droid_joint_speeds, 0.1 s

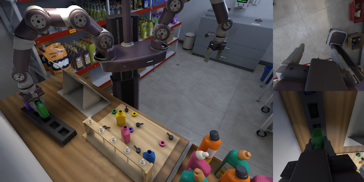R joints 82 41 32 79 1 29 62, 118 -607 150, 1 2 -100, -57 82 1, 36. L joints 60 20 16 109 0 35 -60, 238 498 296, 0 0 -100, 0 -100 0, 94. Torso joints 899. Base. Camera 882 -333 762, -71 30 -64, 39 92 1

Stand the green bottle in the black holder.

[0.02, 0.15, 0.01, -0.10, 0.00, -0.06, -0.02, 0.73, 0.00, 0.00, 0.00, 0.00, 0.00, 0.00, 0.00, 0.00, 0.000, 0.000, 0.000, 0.00]
